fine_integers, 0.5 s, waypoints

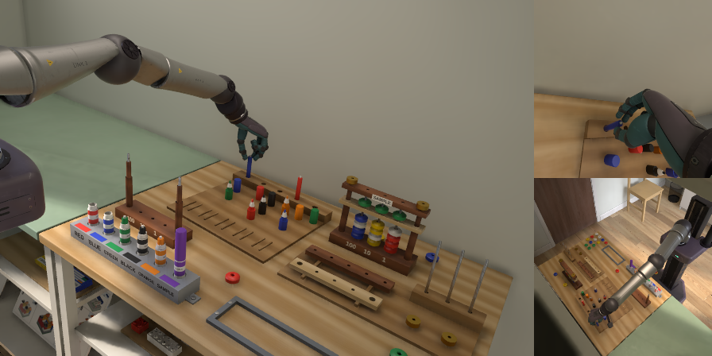R 842 56 101, 0 0 -100, 88 -47 0, 15, tips 15 31 124, 24 61 125, 7 61 126, -10 40 66, -22 39 59. Base. Camera -161 -701 616, 75 51 -42, 60 -79 11
84214,5591,10108,26906,16171,-58,1529,1537,3106,12404,2406,6149,12539,658,6121,12557,-997,4022,6584,-2168,3916,5935,0,0,0

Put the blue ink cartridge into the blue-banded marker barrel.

84230,5565,9578,26904,16168,-31,580,1546,3592,12407,2412,5615,12549,658,5607,12561,-1002,4016,6571,-2121,3840,5866,-15,-3,0
